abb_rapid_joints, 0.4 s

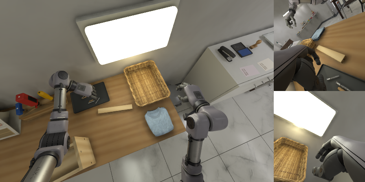R joints -6 0 135 12 -69 0, 470 -227 1023, 38 19 -90, 91 6 40, 23, tips 15 28 124, 22 66 125, 5 66 125, -11 40 66, -27 38 60. L joints 28 19 71 63 -105 -100, 508 295 868, 9 -15 -99, 22 97 -13, 14, tips 15 -27 109, 23 -69 110, 5 -43 75, -11 -40 66, -27 -37 60. Torso joints 518. Base. Head 0 66. Camera 220 0 1608, 41 0 -91, 0 -100 0
T_ROB_R: MoveAbsJ [-6.0,0.1,134.8,11.5,-68.5,-0.2], vmax, fine, tool0;
T_ROB_R: g_MoveTo 23.5;
T_ROB_R: Set_thumb [15.0,27.6,124.5];
T_ROB_R: Set_index [22.2,66.3,125.4];
T_ROB_R: Set_middle [5.0,65.9,125.0];
T_ROB_R: Set_ring [-11.3,40.0,66.0];
T_ROB_R: Set_little [-27.0,37.6,59.6];
T_ROB_L: MoveAbsJ [28.0,19.0,71.1,62.6,-105.1,-100.4], vmax, fine, tool0;
T_ROB_L: g_MoveTo 13.8;
T_ROB_L: Set_thumb [15.4,-27.5,108.7];
T_ROB_L: Set_index [22.9,-69.1,109.9];
T_ROB_L: Set_middle [5.0,-43.4,74.7];
T_ROB_L: Set_ring [-11.3,-39.9,66.3];
T_ROB_L: Set_little [-27.0,-37.5,59.8];
Set_torso [517.9];
Set_base [0.0,0.0,0.0];
Set_head [0.0,65.9];

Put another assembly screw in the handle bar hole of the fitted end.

T_ROB_R: MoveAbsJ [-6.0,0.2,134.8,11.7,-68.6,-0.1], vmax, fine, tool0;
T_ROB_R: g_MoveTo 24.0;
T_ROB_R: Set_thumb [15.0,27.5,124.4];
T_ROB_R: Set_index [22.4,65.6,125.4];
T_ROB_R: Set_middle [5.0,65.7,125.0];
T_ROB_R: Set_ring [-11.3,40.1,66.5];
T_ROB_R: Set_little [-27.0,37.6,59.1];
T_ROB_L: MoveAbsJ [36.0,11.5,54.3,46.2,-101.0,-104.5], vmax, fine, tool0;
T_ROB_L: g_MoveTo 14.2;
T_ROB_L: Set_thumb [15.5,-24.4,108.6];
T_ROB_L: Set_index [22.6,-62.6,109.6];
T_ROB_L: Set_middle [5.0,-43.4,73.7];
T_ROB_L: Set_ring [-11.3,-40.4,66.6];
T_ROB_L: Set_little [-27.0,-37.5,58.8];
Set_base [0.0,-0.1,0.0];
